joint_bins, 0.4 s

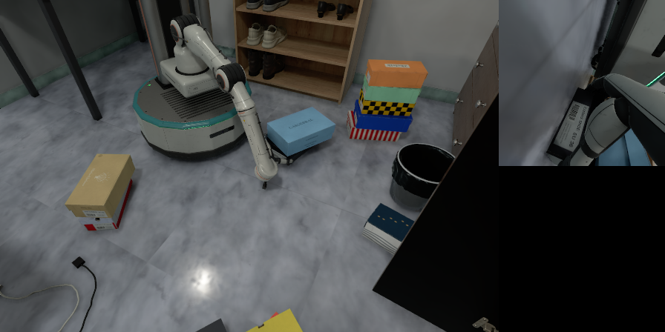R joints -3 99 52 -101 -114 -19, 465 233 38, -16 91 -39, -98 -18 -1, 136, tips 23 -28 168, 29 158 171, 5 161 170, -18 161 167, -40 152 143. Torso joints 6. Base. Camera 1363 -511 1060, -61 38 -70, 55 83 -2

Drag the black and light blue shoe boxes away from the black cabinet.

128 128 128 128 128 128 255 128 128 128 128 128 128 128 128 128 128 128 128 128 128 128 128 125 129 129
